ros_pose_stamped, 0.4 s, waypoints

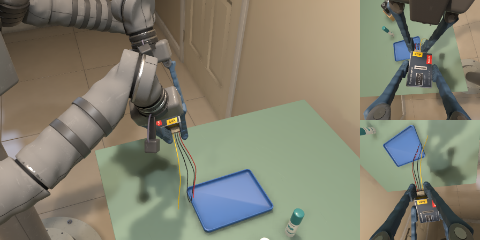R 555 170 223, 12 41 -90, -82 -47 -32, 21. L 507 217 241, 44 -25 -86, -84 -44 -30, 59. Camera 793 -335 807, -30 66 -69, 91 42 1
right_pose: {position: {x: 0.5549, y: 0.1698, z: 0.2231}, orientation: {x: -0.855, y: 0.469, z: 0.049, w: 0.215}}
right_gripper: {position: 0.0206}
left_pose: {position: {x: 0.5072, y: 0.2169, z: 0.2415}, orientation: {x: -0.808, y: 0.528, z: -0.262, w: 0.016}}
left_gripper: {position: 0.0594}

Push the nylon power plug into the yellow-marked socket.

right_pose: {position: {x: 0.5555, y: 0.1660, z: 0.2230}, orientation: {x: -0.856, y: 0.464, z: 0.062, w: 0.219}}
right_gripper: {position: 0.0000}
left_pose: {position: {x: 0.5075, y: 0.2161, z: 0.2413}, orientation: {x: -0.807, y: 0.528, z: -0.263, w: 0.015}}
left_gripper: {position: 0.0492}
